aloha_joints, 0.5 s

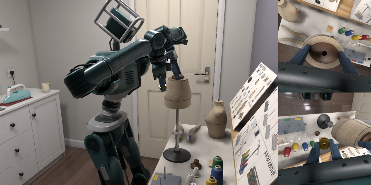R joints 108 72 -76 116 -57 93 -141, 359 -241 1216, 5 42 -91, -23 89 40, 27. L joints 122 4 -86 98 -80 96 101, 380 -58 1229, 38 5 -92, 11 -99 -1, 79. Torso joints 462. Base. Camera 607 -1141 1437, -36 90 -26, 93 36 -2
[2.125, 0.074, -1.495, 1.712, -1.390, 1.682, 1.755, 0.72, 1.877, 1.265, -1.335, 2.026, -0.988, 1.628, -2.457, 0.25, 0.462, 0.000, 0.000, 0.000]

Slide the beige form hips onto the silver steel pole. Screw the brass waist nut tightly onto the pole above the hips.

[2.078, 0.082, -1.535, 1.780, -1.440, 1.630, 1.796, 0.62, 1.877, 1.265, -1.335, 2.026, -0.988, 1.628, -2.457, 0.18, 0.462, 0.000, 0.000, 0.000]
